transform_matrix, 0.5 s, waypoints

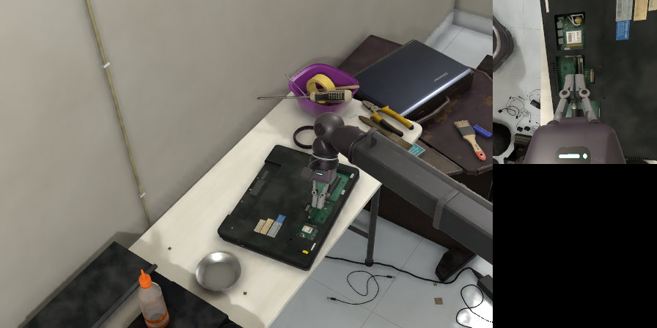R 717 523 48, -41 23 -88, 59 81 -7, 1. Camera -341 764 1292, 70 -5 -71, -14 -99 -7
matrix: -0.697 0.586 -0.413 0.717 0.545 0.807 0.226 0.523 0.466 -0.067 -0.882 0.048; gripper: 0.001

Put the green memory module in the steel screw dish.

matrix: -0.697 0.586 -0.413 0.717 0.544 0.808 0.228 0.523 0.467 -0.066 -0.882 0.086; gripper: 0.000
